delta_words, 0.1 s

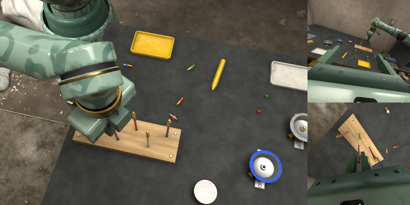R -80 507 172, 1 100 -1, 62 0 79, 14. L 149 387 624, -19 10 -98, -98 -6 19, 110. Camera 627, 0 92 40, 100 0 0

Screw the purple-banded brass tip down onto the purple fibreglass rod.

R down 1 ccw 31 tipleft 1 L right 0
